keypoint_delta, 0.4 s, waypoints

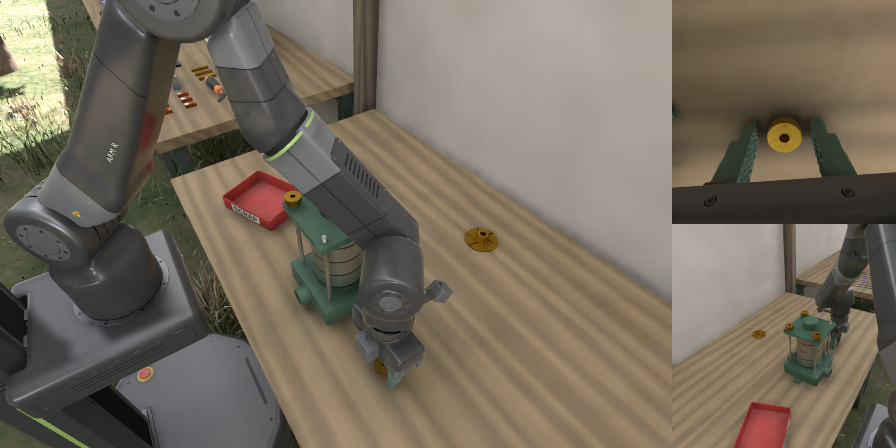R 52 589 278, 0 100 0, 52 0 -85, 46. Camera 604, -3 70 72, 100 4 0

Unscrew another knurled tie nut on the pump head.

R500447500522499510480499493
